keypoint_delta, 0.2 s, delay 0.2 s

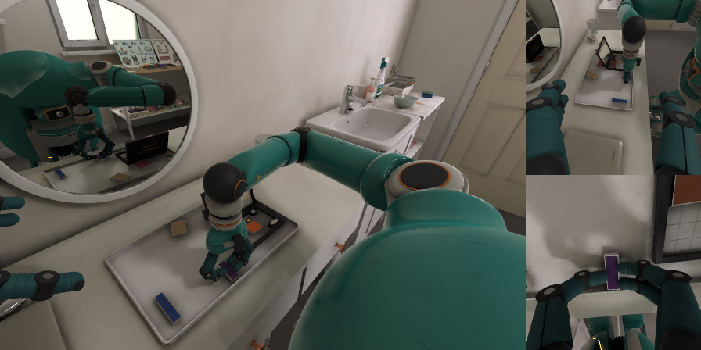R -57 472 356, 0 100 0, 71 0 70, 12, tips 0 -16 129, 12 13 130, -12 13 130. L -240 211 187, 44 54 72, 82 8 -57, 126, tips 0 75 145, 12 -74 147, -12 -74 147. Base. Camera 1266, 2 52 85, 100 -4 0

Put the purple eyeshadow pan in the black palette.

R510479514505499512493500490t500505498i500496499m500497499 L500500500
